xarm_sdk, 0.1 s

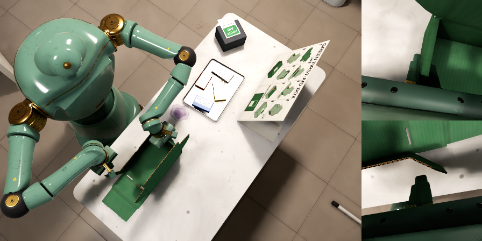R 423 -189 810, 11 -1 -99, 2 -100 1, 0. L 564 51 760, 48 2 -88, 1 -100 -2, 9. Base. Camera 794 -154 2093, -19 23 -95, 79 62 -1
right.set_servo_cartesian([422.5, -189.4, 810.5, 179.5, -6.3, 1.1])
right.set_gripper_position(0)
left.set_servo_cartesian([564.1, 51.2, 760.4, -178.7, -28.6, -0.3])
left.set_gripper_position(68)
base.move(0.0, 0.0, 0.0)

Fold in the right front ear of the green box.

right.set_servo_cartesian([421.9, -190.3, 769.1, 179.5, -5.8, 1.1])
left.set_servo_cartesian([566.7, 55.2, 748.7, -175.6, -30.4, -1.3])
left.set_gripper_position(35)
